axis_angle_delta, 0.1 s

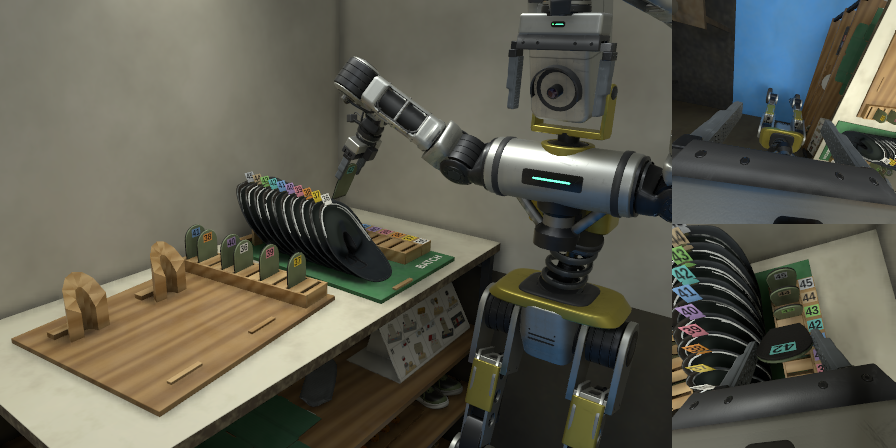R -82 -652 233, 0 -50 -87, -100 -1 0, 73. L 395 84 531, 0 0 -100, 0 -100 0, 110. Base. Camera 1246 375 628, -74 -60 -31, -63 78 1

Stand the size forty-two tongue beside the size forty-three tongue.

right position: -0.8 -0.5 -5.0; rotation: -0.94 -0.02 -0.33 1.1; gripper: 6.3
left position: 0.0 0.0 0.0
base: 0.0 0.0 0.0
